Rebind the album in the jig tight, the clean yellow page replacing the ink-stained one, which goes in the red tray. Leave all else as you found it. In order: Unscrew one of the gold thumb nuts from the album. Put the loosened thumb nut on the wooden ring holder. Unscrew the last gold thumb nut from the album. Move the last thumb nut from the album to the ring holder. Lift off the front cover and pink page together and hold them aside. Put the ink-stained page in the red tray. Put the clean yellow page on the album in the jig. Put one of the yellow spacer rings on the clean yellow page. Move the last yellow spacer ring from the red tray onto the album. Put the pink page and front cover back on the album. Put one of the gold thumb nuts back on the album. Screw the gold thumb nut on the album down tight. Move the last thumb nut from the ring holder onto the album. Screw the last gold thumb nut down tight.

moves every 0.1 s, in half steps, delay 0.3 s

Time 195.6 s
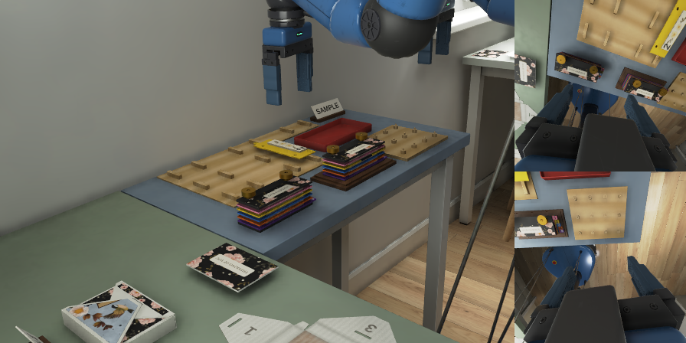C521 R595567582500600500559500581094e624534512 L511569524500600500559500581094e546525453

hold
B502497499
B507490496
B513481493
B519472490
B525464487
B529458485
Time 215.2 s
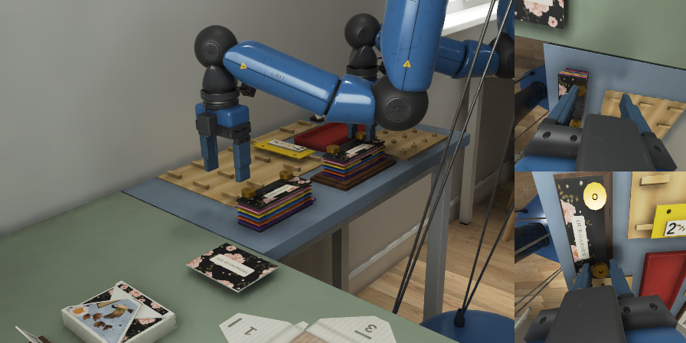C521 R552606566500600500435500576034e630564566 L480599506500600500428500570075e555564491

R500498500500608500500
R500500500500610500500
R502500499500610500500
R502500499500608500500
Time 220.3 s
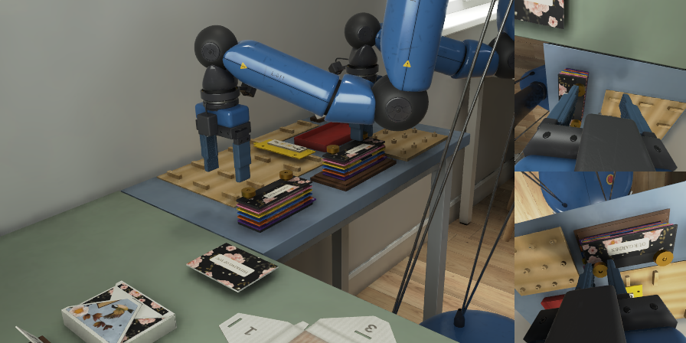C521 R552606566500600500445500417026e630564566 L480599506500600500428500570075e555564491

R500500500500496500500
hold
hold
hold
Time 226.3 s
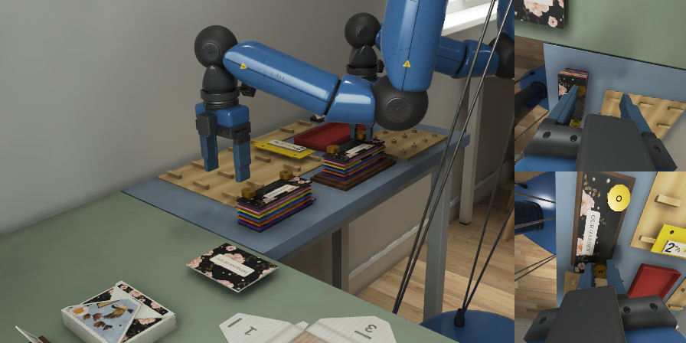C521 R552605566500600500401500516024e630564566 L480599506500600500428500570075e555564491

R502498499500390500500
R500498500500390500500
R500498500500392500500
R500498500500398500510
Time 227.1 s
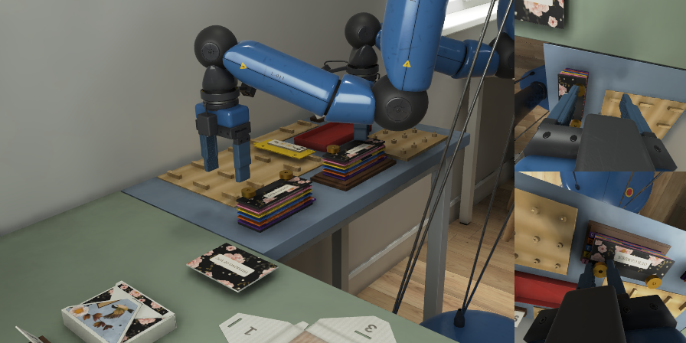C521 R552605566500600500479500402034e630564566 L480599506500600500428500570075e555564491

R500500500500500500500
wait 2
R502500499500546500500
R502500499500594500500
R500500500500608500500
R500500500500608500500
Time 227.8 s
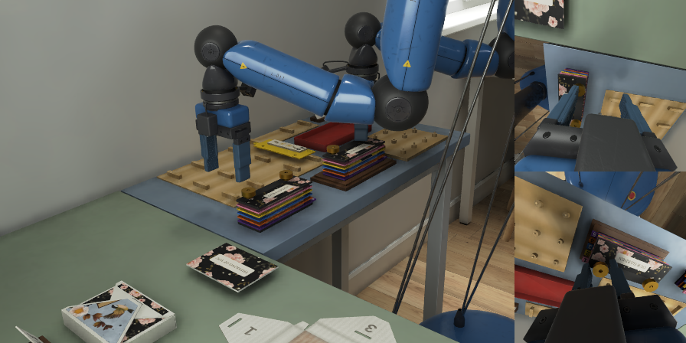C521 R552605566500600500475500403034e630564566 L480599506500600500428500570075e555564491

R500500500500608500500
R500500500500608500500
R500500500500610500500
R500498500500610500500
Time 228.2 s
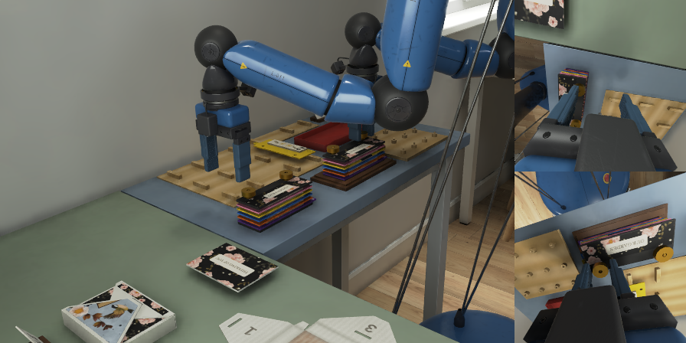C521 R552605566500600500412500452034e630564566 L480599506500600500428500570075e555564491

R500498500500610500500
R500500500500608500500
R500500500500608500500
R500500500500610500500
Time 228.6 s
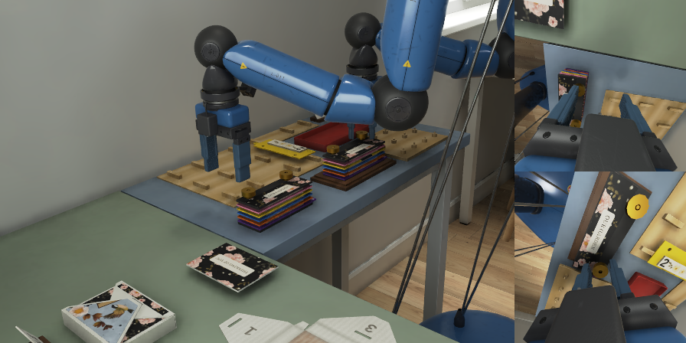C521 R552605566500600500406500533034e630564566 L480599506500600500428500570075e555564491

R500500500500610500500
R502500499500608500500
R502498499500608500500
R500498500498608501500
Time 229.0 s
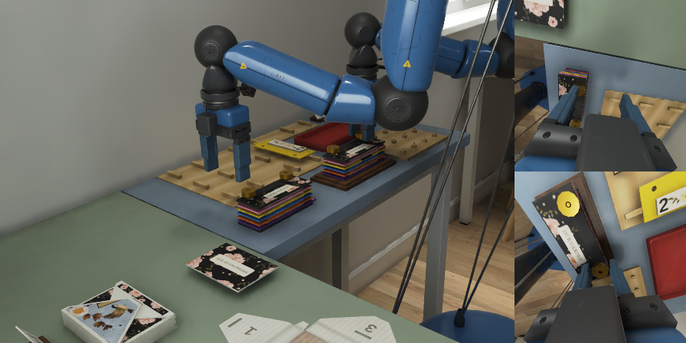C521 R552605566500600500462500592034e630564566 L480599506500600500428500570075e555564491

R500500500498608501500
R500500500500610500500
R500500500500610500500
R500500500500608500500
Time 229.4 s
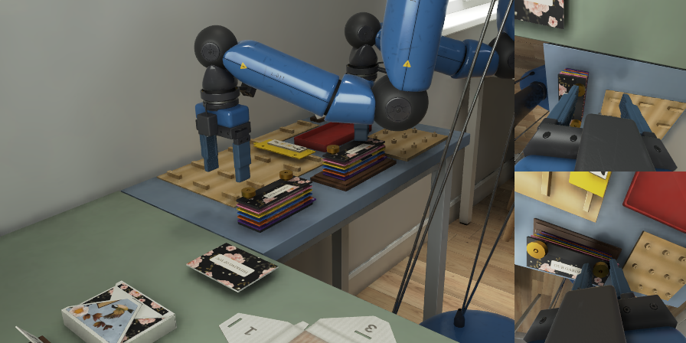C521 R552605566500600500543500591034e630564566 L480599506500600500428500570075e555564491

R500500500500608500500
R500500500500610500500
R500500500500610500500
R500498500500600500500
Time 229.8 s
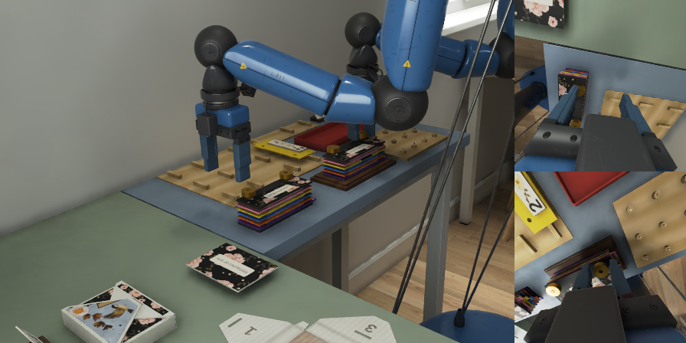C521 R552605566500600500596500529034e630564566 L480599506500600500428500570075e555564491

R500498500500562500500
hold
hold
R502500499500500500466
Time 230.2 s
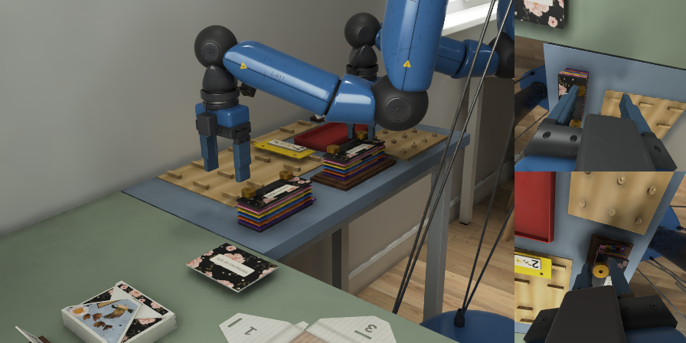C521 R552605566500600500589500455034e630564566 L480599506500600500428500570075e555564491

hold
hold
hold
hold
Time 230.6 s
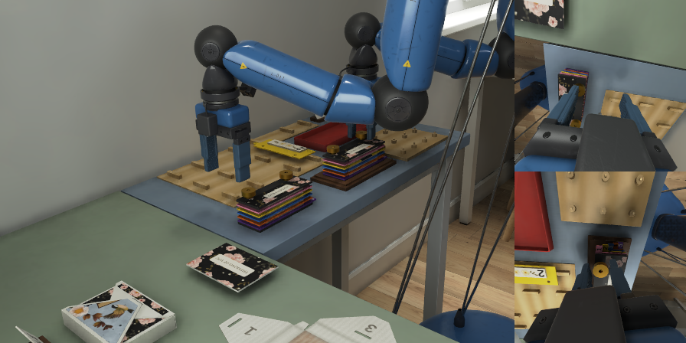C521 R552605566500600500587500451034e630564566 L480599506500600500428500570075e555564491

hold
hold
hold
R500500500500454500500
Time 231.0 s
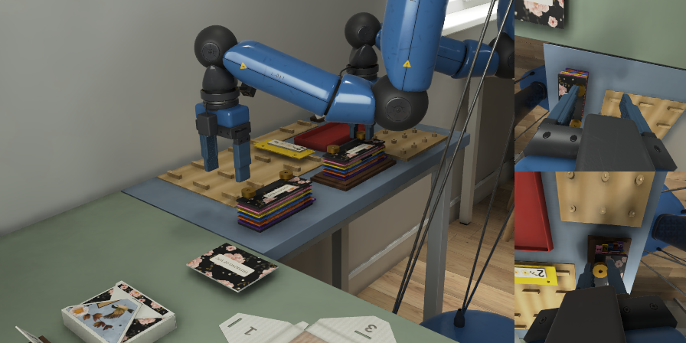C521 R552605566500600500587500451026e630564566 L480599506500600500428500570075e555564491

R500500500500406500500
R500500500500392500500
R500500500500392500500
R500500500500390500500
R500500500500390500500
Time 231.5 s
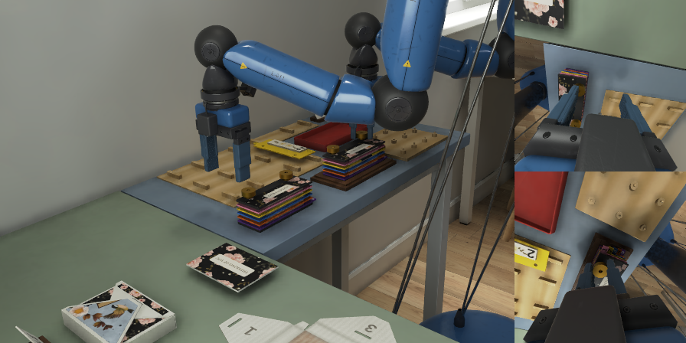C521 R552605566500600500600500505026e630564566 L480599506500600500428500570075e555564491

R498500501500392500500
R498500501500392500500
R500500500500390500500
R500500500500390500500
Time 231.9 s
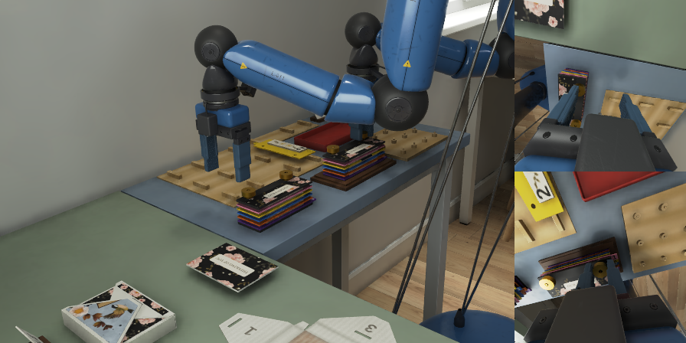C521 R552605566500600500564500577026e630564566 L480599506500600500428500570075e555564491

R500500500500392500500
R500500500500392500500
R500500500500390500500
R500500500500390500500
